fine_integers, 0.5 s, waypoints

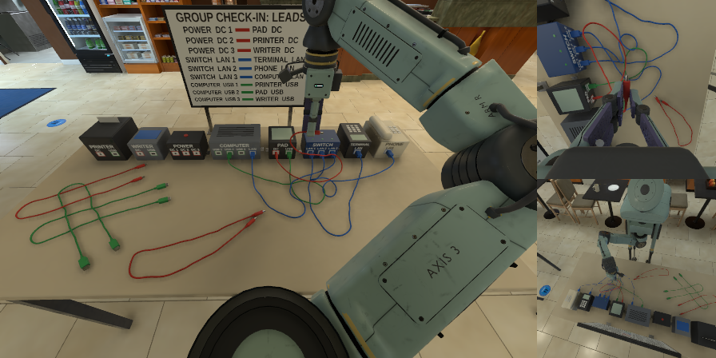R 681 -112 1028, -1 -3 -100, -99 15 0, 9. Base. Head 0 46. Camera 237 0 1296, 70 0 -72, 0 -100 0
68096,-11199,102841,20325,-23596,317,940,0,0,0,-13,8010

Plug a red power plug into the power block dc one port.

69397,4278,102828,26428,-16758,366,37,-3,-8,1,6,8008
